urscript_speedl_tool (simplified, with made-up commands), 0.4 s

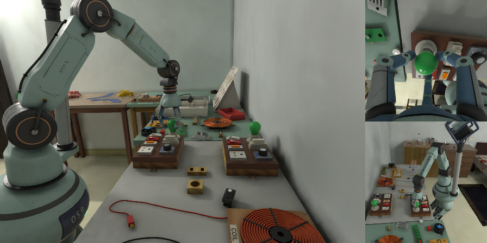R -61 301 928, 1 100 0, -51 1 -86, 46, tips 0 -33 146, 26 15 145, -23 20 145. Base. Camera 416, -1 29 96, 100 5 0

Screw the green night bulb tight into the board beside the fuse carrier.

speedl(in_tool([0.000, 0.000, 0.000, 0.00, 0.00, 0.00]), a=5)
rq_move(131)
set_thumb([0.000, -0.007, 0.003])
set_index([0.015, 0.008, 0.004])
set_middle([-0.019, -0.005, 0.004])
set_base([0.000, 0.000, 0.000])
